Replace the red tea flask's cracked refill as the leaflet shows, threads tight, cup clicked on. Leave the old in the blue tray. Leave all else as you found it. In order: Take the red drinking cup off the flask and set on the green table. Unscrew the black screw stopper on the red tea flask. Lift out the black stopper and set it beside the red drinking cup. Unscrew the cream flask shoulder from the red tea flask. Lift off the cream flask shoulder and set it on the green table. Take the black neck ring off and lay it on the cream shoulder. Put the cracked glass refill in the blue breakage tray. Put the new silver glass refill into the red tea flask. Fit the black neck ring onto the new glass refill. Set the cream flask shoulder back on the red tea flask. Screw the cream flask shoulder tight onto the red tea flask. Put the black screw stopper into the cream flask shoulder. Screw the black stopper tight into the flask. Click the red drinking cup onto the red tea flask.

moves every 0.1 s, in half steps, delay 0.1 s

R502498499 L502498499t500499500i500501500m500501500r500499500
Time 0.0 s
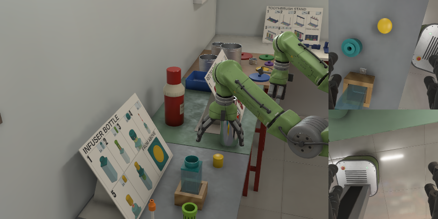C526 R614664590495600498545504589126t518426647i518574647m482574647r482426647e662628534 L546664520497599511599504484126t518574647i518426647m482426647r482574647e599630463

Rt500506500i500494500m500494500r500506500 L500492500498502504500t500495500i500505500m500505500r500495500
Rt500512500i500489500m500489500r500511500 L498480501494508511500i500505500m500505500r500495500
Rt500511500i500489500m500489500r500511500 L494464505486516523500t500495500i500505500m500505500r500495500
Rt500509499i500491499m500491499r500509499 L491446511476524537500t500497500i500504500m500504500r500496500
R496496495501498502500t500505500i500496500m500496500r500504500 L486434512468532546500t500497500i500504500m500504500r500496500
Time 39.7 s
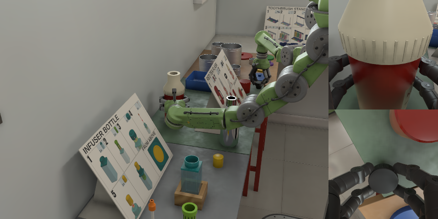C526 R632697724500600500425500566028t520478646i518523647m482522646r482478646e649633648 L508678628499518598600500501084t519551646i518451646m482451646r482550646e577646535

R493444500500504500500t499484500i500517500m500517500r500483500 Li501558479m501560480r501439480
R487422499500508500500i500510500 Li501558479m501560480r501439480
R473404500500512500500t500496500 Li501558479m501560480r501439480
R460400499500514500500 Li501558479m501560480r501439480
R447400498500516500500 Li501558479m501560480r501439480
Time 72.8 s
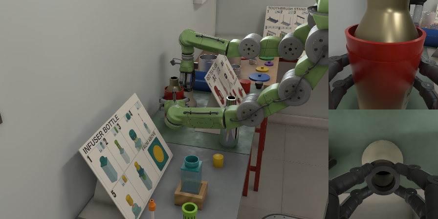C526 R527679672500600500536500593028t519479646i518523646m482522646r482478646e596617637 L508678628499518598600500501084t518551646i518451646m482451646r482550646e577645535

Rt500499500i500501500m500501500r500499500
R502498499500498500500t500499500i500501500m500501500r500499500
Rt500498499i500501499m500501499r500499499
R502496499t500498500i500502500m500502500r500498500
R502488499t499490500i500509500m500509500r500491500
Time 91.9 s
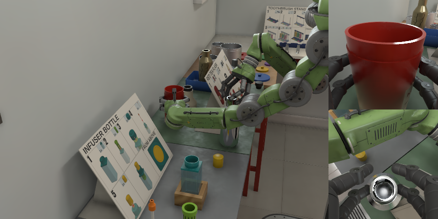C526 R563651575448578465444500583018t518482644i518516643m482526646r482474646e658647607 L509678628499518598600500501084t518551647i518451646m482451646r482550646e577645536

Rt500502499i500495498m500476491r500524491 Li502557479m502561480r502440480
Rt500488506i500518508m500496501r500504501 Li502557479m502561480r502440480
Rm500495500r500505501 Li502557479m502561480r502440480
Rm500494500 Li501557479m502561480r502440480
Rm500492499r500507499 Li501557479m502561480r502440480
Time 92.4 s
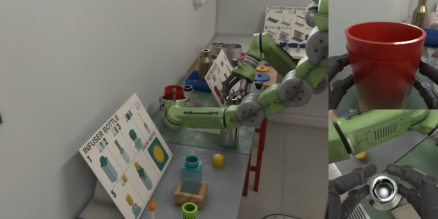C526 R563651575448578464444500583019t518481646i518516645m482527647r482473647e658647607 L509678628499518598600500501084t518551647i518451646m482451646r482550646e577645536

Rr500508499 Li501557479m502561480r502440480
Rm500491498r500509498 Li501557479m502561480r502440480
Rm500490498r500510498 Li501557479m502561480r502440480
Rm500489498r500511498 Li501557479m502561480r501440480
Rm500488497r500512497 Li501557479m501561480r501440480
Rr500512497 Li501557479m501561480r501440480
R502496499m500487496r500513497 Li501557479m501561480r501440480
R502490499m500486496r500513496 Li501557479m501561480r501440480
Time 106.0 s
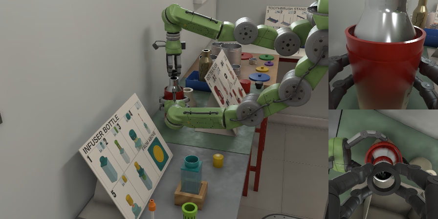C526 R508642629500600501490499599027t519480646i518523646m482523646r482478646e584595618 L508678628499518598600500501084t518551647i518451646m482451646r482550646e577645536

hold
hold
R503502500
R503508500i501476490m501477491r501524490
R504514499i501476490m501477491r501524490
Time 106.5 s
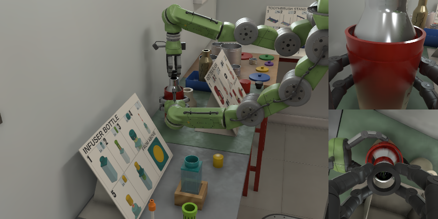C526 R508643629500600500490500599027t519480646i518523646m482523646r482478646e584595618 L508678628499518598600500501084t518551647i518451646m482451646r482550646e577645536

R503518498i501476490m501477491r501524490
R503518498i501476491m501477491r501524490
R504516499i501476491m501477491r501525490
R503510500i501476491m501477491r501525490
R503506500i501476491m501477491r501524490
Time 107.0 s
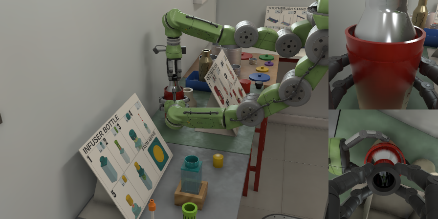C526 R509647629500600500490500599027t519480646i518523646m482523646r482478646e584598618 L508678628499518598600500501084t518551647i518451646m482451646r482550646e577645536

Rt498515494i501476491m501477491r501524490
Ri502476491m502477491r502525490
R502500499i502476491m502477491r502525490
Ri502476491m502477491r502524490
Ri502476491m502477491r502524490
Rt499512496i501482494m501482494r501519493
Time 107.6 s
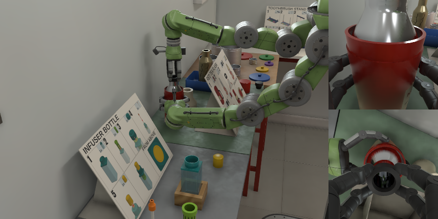C526 R509648629500600500490500599027t519480646i518523646m482523646r482478646e584599618 L508678628499518598600500501084t518551647i518451646m482451646r482550646e577645536

R504498499500496500500t500504499i500494499m500494499r500507499
R504496499500492500500t500499500i500501500m500501500r500499500
Rt500499500r500499500
Rt500498500i500501500m500501500r500499500
Rt500498500i500501500m500501500r500498500
R503496500t500493500i500505500m500505500r500495500
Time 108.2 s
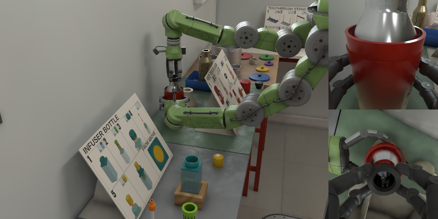C526 R509648629500600500486500599032t519477646i518526646m482526646r482475647e585599618 L508678628499518598600500501084t518551647i518451646m482451646r482550646e577645536

R503488500t500487500i500512500m500513500r500488500
R504478502500502500500t500484500i500518500m500518500r500485500
R508460511500508500500t500488500i500512500m500512500
R516446523500514500500m500505500
R526448543500524500500i500501500e509472523
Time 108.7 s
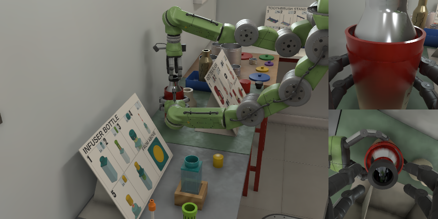C526 R509643630500600500489500599064t519461646i518541647m482541647r482461647e585596618 L508678628499518598600500501084t518551647i518451646m482451646r482550646e577645536

R536464565499532498500e516484533
R541490579499536498500 Le496502501
R543516585500538500500
R539540583500540500500r500499500
R534554576500540500500
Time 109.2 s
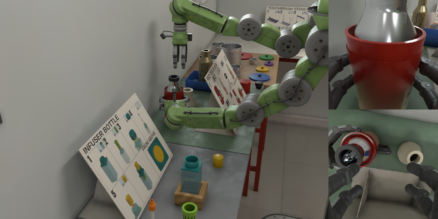C526 R518637647500600500517500598067t519459646i518542647m482542647r482459647e590594626 L508678628499518598600500501084t518551647i518451646m482451646r482550646e577645535

R529570568502540499500
R523578560502540499500
R520584552500538500500
R516588547500538500500
R514588537503536500500e504548517 Le497496502
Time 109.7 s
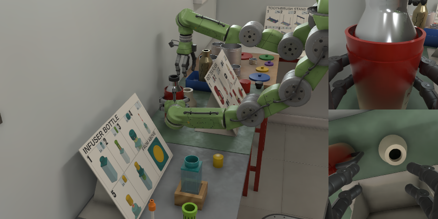C526 R525656665500600499552500585067t519459646i518542647m482542647r482458647e595604634 L508678628499518598600500501084t518551647i518451646m482451646r482550646e577645535

R510580527503532500500e504544512
R506562515501524502500
R503538508501514502500
R502516503501506502500
hold
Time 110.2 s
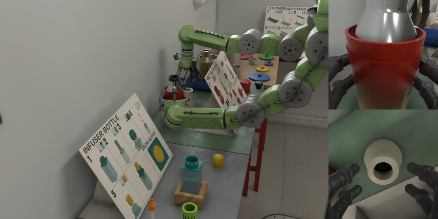C526 R526675672500600500572500570067t519459646i518542647m482542647r482458647e596613637 L508678628499518598600500501084t518551647i518451646m482451646r482550646e577646535

R503500498
hold
Rt500503500i500497500m500497500r500503500
R500506497t500505500i500495500m500495500r500505500
R502514496i500495500m500495500
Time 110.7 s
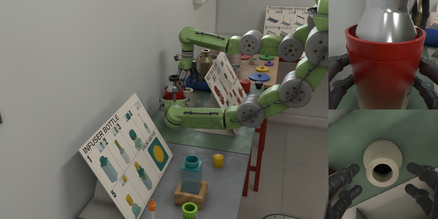C526 R527676672500600500572500569067t519459646i518542647m482542647r482458647e596613637 L508678628499518598600500501084t518551647i518451646m482451646r482550646e577646535

R502526496t500505500i500495500m500495500r500505500
R502534496t500505500i500495500m500495500r500505500
R502536496t500505500i500495500m500495500r500505500
R503532498t500505500i500495500m500495500r500505500
R502524499t500505500i500495500m500495500r500505500
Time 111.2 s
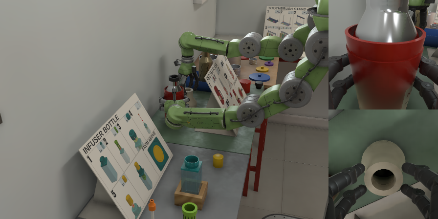C526 R527683671500600500572500569051t519467647i518534647m482534647r482466647e596616637 L508678628499518598600500501084t518551647i518451646m482451646r482550646e577646535

R502514499t500505500i500495500m500495500r500506500
Rt499500500i500499500m500499500r500506500
R503502498t500501500i500499500r500501500
Rt500515496i500478494m500478494r500521493
Rt500530488i500458482m500458482r500540481
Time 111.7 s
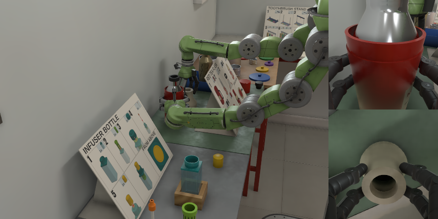C526 R526686671500600500572500569044t519471647i518531647m482531647r482471647e596617637 L508678628499518598600500501084t518551647i518451646m482451646r482550646e577646535

Rt500539480i500447469m500447469r500552468
Rm500449470r500551469
Rt499537482r500550470
Rt498536482
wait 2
R502494499
R502484499500496500500
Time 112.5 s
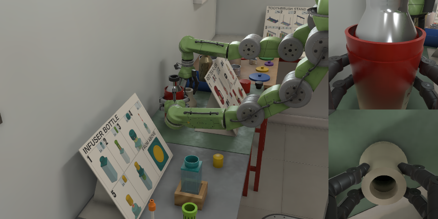C526 R527687671500600500572500569038t519474645i518528646m482528646r482473646e596618637 L508678628499518598600500501084t518551647i518451646m482451646r482550646e577646535

R502466499500478500500
R502450499500456500500
R502436499500428500500
R502430499500404500500e495486503 Le497496502
R502428499500390500500e493486505
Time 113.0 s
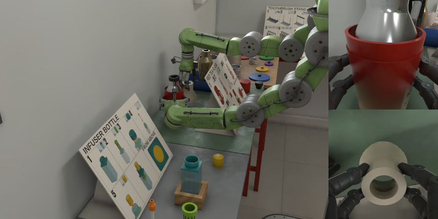C526 R527675671500600501539500592038t519474645i518528646m482528646r482474646e596615637 L508678628499518598600500501084t518551647i518451646m482451646r482550646e577646535

R502428499500388500500e491482504 Le497496502
R502428499499388498500e489476505 Le497494502
R502430499499386498500e489472505
R502430496500386500500e489472505
R501428494500386500500e486472505
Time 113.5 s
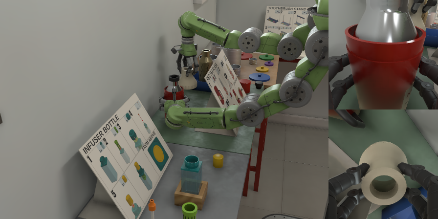C526 R526657671499600500440500580038t519474645i518528646m482528646r482474646e595610638 L508678628499518598600500501084t518551647i518451646m482451646r482550646e577645535

R497430490499386498500e486460500
R494432485499386498500e488442496 Le497496502
R494434477500388500500e488440494
R492438471500388500500e489448488 Le497502502
R487438465500386500500e484454487
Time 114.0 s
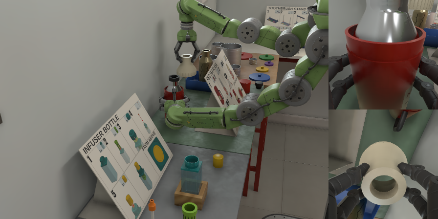C526 R525639668499600500401499488038t519474645i518528646m482528646r482474646e593599637 L508678628499518598600500501084t518551647i518451646m482451646r482550646e577644535

R487446460502386499500e480460485
R483448456500386500500e482458481 Le497500502
R481454449500388500500
R482460447500388500500
R480466443500388500500e478474476
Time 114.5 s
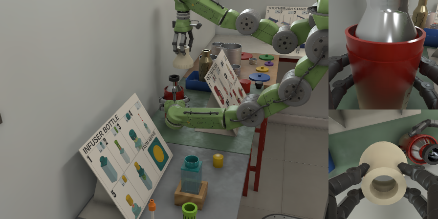C526 R520625656500600500461500408038t519474645i518528646m482528646r482474646e589589632 L508678628499518598600500501084t518551647i518451646m482451646r482550646e577645535

R477476440499386498500e479476473
R476484439500386500500e479484471
R475496437500386500500e479496471
R475502437498388501500e481500469
R477512440498392501500e483506473
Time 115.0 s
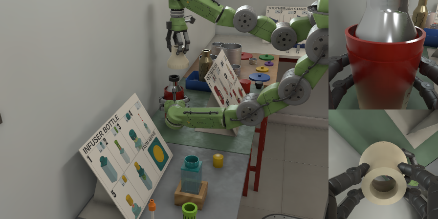C526 R513621640501600500561499421038t519474645i518528646m482528646r482474646e584584625 L508678628499518598600500501084t518551647i518451646m482451646r482550646e577644536

R482518447501400502500e486510473
R487516460501422502500e489508481
R493512476498448501500e492506489
R497506490498474501500e495504496
R502502496
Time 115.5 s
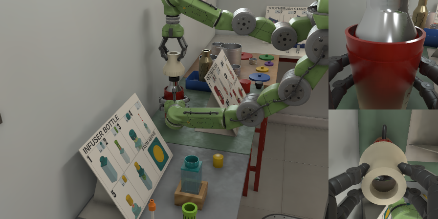C526 R508625630500600500598499479038t519474645i518528646m482528646r482474646e581585619 L508678628499518598600500501084t518551647i518451646m482451646r482550646e577645536

hold
hold
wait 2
R506498501
hold
hold
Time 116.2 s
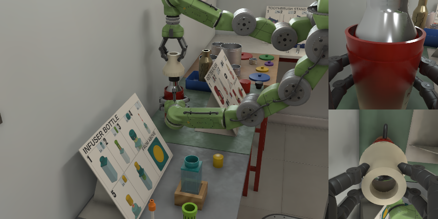C526 R509625630500600500598500480038t519474645i518528646m482528646r482474646e582586619 L508678628499518598600500501084t518551647i518451646m482451646r482550646e577645535

hold
R503506498
R503516498i501449469m501449470r501550471
R503532500
R503544500502500499500
R503554500e500534500
